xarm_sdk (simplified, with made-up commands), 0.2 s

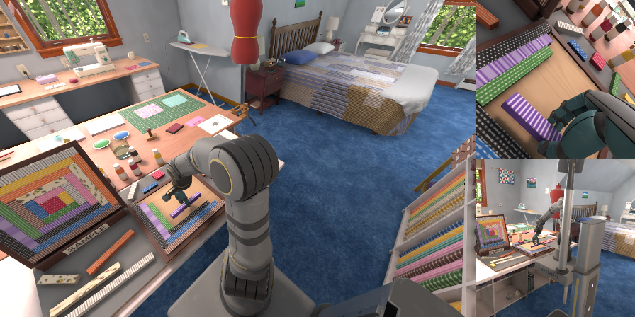R 401 -37 65, -38 -1 -93, 93 0 -38, 18, tips 13 24 104, 20 54 105, 6 55 105. Base. Camera -4 99 670, 49 -52 -69, -73 -69 0
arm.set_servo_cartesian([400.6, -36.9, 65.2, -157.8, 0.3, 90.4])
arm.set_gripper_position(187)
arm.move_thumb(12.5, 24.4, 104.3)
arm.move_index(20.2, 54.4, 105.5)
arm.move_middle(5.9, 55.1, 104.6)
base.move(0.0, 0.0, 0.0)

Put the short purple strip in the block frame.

arm.set_servo_cartesian([395.2, -28.0, 60.7, -156.8, 0.0, 90.4])
arm.set_gripper_position(31)
arm.move_thumb(13.7, 35.2, 101.5)
arm.move_index(19.2, 47.8, 103.6)
arm.move_middle(5.6, 50.5, 103.0)
base.move(0.0, -0.2, 0.0)
